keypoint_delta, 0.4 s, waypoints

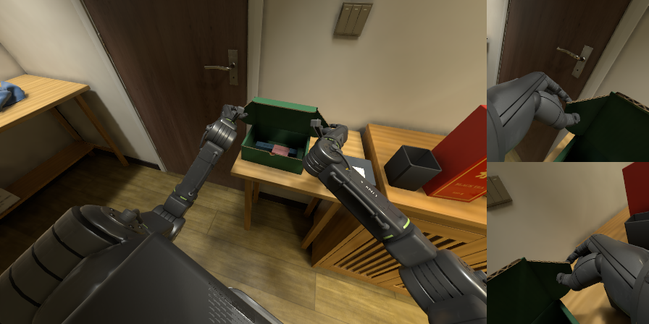R 265 343 472, -8 37 93, 98 -16 14, 5, tips 13 27 104, 13 53 105, 6 37 62, -8 34 55, -18 33 50. L -5 348 568, 66 37 65, 65 15 -74, 10, tips 12 -23 105, 12 -56 106, 6 -37 62, -8 -34 56, -18 -33 50. Base. Camera 508, 0 73 68, 100 0 0

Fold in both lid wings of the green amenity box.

R499500502505500500497501498t500504501i501496500m500500500r500500499l500500500 L502499501495499505505501494t500495500i501506500m500500500r500500500l500500500 B500500500
